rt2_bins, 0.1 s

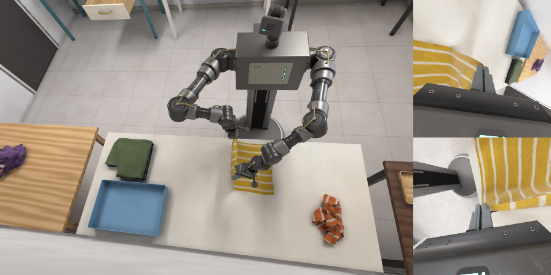R 366 -164 1003, -16 17 -97, 99 1 -16, 2. L 640 -162 1013, 19 -62 -76, -2 -78 63, 2. Base. Camera 979 -124 2270, -41 -15 -90, -10 99 -12

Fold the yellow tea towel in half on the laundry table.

0 130 138 127 129 125 128 248 129 139 126 127 131 128 248 128 128 128
